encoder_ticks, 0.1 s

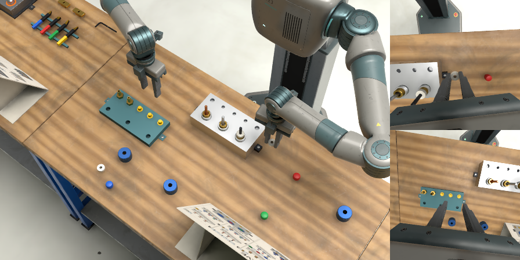R joints 92 47 -80 113 -84 100 -113, 552 -239 211, 0 0 -100, 0 100 0, 48. L joints 86 43 -96 139 -99 87 -78, 405 172 76, 0 0 -100, -11 99 0, 25. Torso joints 756. Base. Camera 1227 569 1701, -37 -34 -86, -62 78 -4
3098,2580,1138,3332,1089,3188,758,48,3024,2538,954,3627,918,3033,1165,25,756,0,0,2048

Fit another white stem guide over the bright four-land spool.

3102,2581,1135,3332,1092,3186,757,48,3101,2436,1005,3592,1034,3055,1193,0,755,0,0,2048
